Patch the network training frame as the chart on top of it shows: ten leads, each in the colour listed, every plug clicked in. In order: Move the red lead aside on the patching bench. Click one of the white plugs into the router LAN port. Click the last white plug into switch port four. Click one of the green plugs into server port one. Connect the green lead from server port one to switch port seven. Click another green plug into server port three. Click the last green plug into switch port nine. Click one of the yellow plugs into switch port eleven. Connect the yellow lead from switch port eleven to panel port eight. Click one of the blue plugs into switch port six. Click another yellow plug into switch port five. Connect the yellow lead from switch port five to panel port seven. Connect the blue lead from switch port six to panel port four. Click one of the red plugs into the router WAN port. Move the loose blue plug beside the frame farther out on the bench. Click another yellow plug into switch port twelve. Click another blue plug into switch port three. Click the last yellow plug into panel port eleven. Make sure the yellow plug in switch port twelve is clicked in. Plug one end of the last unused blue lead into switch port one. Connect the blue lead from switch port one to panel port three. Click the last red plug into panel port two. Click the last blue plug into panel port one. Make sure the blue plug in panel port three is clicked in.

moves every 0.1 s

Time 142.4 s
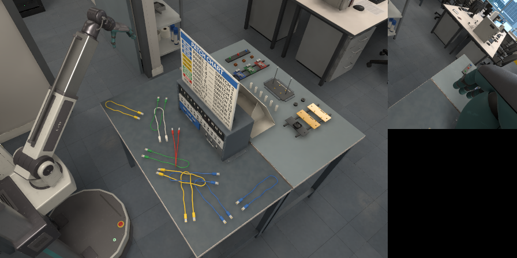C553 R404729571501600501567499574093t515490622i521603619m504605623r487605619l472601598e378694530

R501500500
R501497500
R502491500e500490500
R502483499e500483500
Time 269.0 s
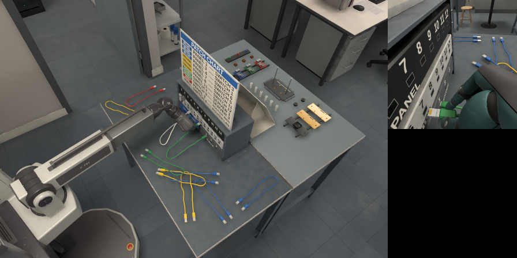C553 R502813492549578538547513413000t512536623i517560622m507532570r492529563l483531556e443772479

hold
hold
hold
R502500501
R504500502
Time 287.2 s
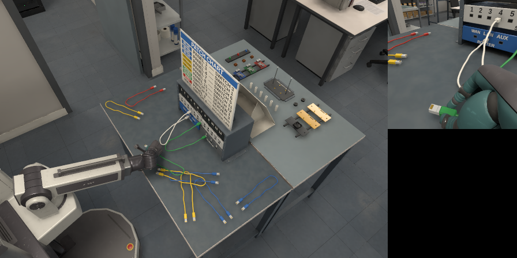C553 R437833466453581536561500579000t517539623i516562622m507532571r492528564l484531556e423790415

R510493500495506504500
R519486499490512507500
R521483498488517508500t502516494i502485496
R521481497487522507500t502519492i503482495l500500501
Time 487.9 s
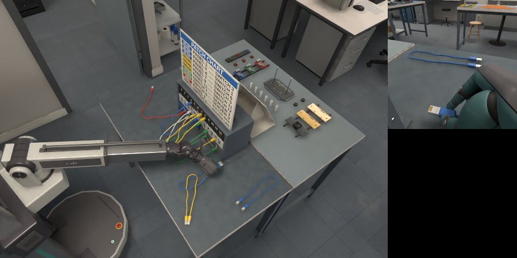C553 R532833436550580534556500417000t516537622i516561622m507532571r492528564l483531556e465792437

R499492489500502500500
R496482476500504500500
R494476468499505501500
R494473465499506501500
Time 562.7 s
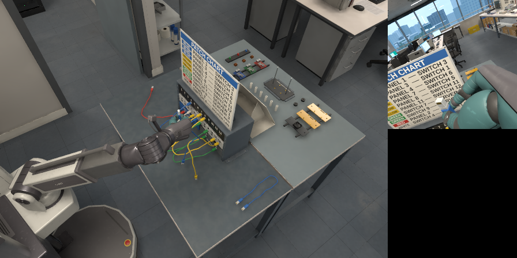C553 R485705420485547587598500517000t516544621i516560622m507533571r492529564l483531556e444699373

hold
hold
hold
hold
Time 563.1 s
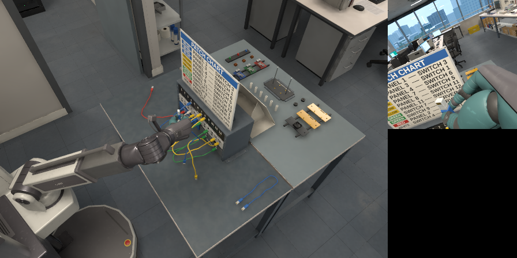C553 R485705420485547587598500517000t516543622i516560622m507533571r492529564l483531556e444698373

hold
hold
hold
hold
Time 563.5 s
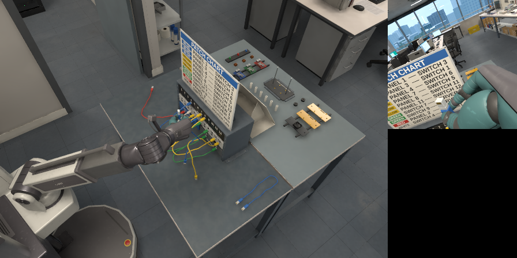C553 R485705420485547587598500517000t517543622i516560622m507533571r492529564l483531556e444698373

hold
hold
hold
hold
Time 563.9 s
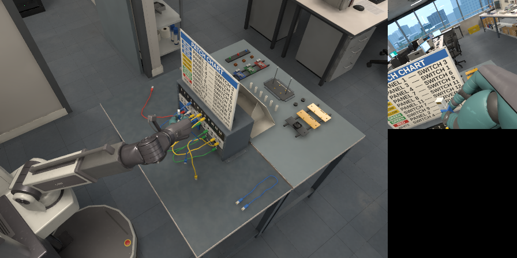C553 R485705420485547587598500517000t517543622i516560622m507533571r492529564l483531556e444698373

hold
hold
hold
Rt504528483i506470487
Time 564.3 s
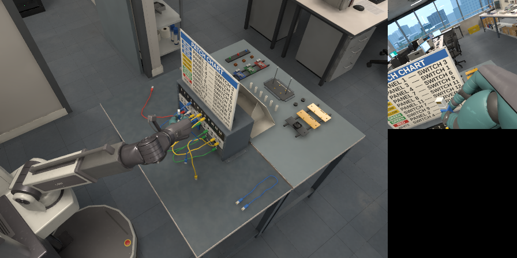C553 R485705420485547587598500517000t517543622i516560622m507533570r492529564l483531556e444698373

hold
hold
hold
hold
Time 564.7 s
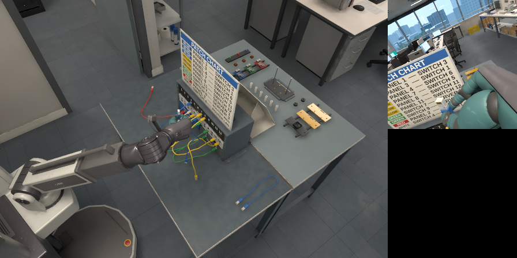C553 R485705420485547587598500517000t517543622i516560622m507533570r492529564l483531556e444698373

hold
hold
hold
hold
hold
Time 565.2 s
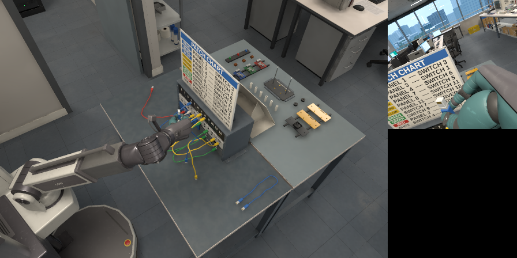C553 R485705420485547587598500517000t516542622i516561622m507533570r492529564l483531556e444698373

hold
Rt504530483
hold
hold
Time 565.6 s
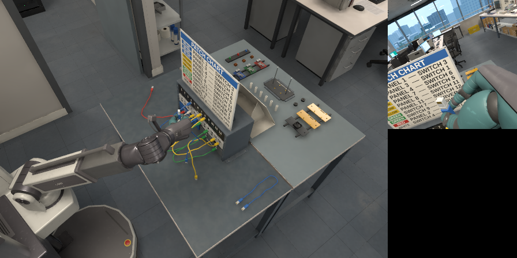C553 R485705420485547587598500517000t516541622i516561622m507533570r492529564l483531556e444698373

hold
hold
hold
hold
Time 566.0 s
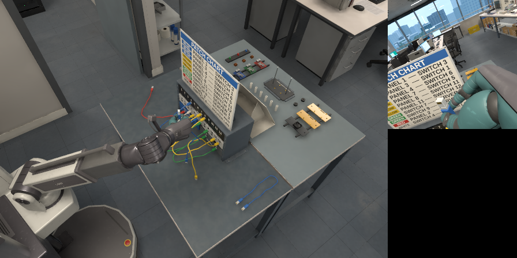C553 R485705420485547587598500517000t516541622i516561622m507533570r492529564l483531556e444698373

hold
hold
hold
Rt503531483
hold
